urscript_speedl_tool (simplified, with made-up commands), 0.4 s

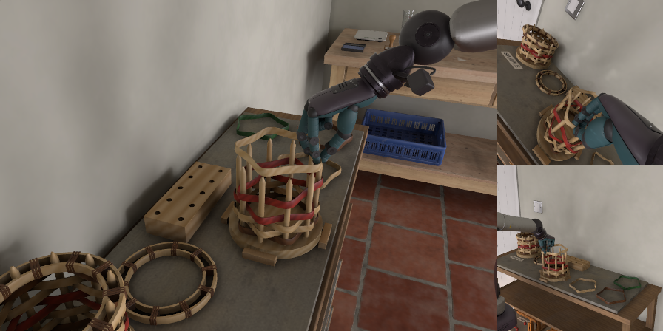R 123 331 584, -12 99 -1, -99 -12 6, 0, tips 15 40 123, 23 51 125, 6 52 124, -10 43 56, -22 42 51. Base. Camera 525, 1 52 86, 100 -1 0

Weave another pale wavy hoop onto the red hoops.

speedl(in_tool([-0.001, -0.005, 0.040, -0.01, 0.00, 0.00]), a=5)
rq_move(255)
set_thumb([0.000, 0.000, 0.000])
set_index([0.000, 0.000, 0.000])
set_middle([0.000, 0.000, 0.000])
set_ring([0.000, 0.000, 0.000])
set_little([0.000, 0.000, 0.000])
set_base([0.000, 0.000, 0.000])
